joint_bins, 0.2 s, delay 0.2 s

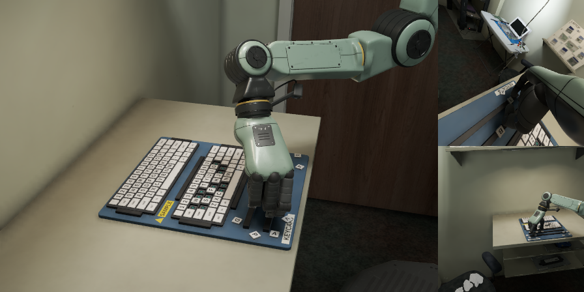R joints -59 26 69 34 -88 -80, 265 534 30, 4 -3 -100, -76 64 -5, 11, tips 22 35 129, 23 78 130, 8 52 89, -13 49 79. Torso joints 728. Base. Camera -91 1157 537, 53 -70 -47, -80 -61 0

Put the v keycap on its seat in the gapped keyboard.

126 129 126 128 128 127 24 128 128 128 128 128 128 128 128 128 128 128 128 128 128 128 128
